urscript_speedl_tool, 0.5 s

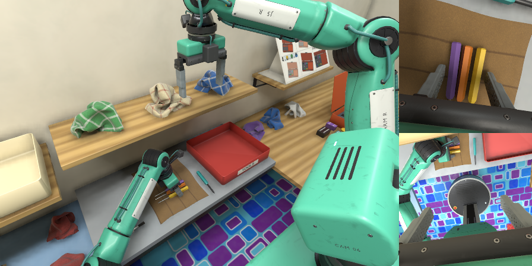R 4 260 540, 0 100 0, 81 0 59, 110. L -105 747 590, 25 95 16, 56 -1 -83, 65. Base. Camera 1605, 0 61 79, 100 1 0

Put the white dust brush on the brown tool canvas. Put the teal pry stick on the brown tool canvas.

speedl(in_tool([0.000, 0.000, 0.000, 0.00, 0.00, 0.00]), a=5) # right
rq_move(0) # right
speedl(in_tool([-0.001, 0.000, 0.000, 0.00, 0.00, 0.00]), a=5) # left
rq_move(119) # left
set_base([0.000, 0.000, 0.000])
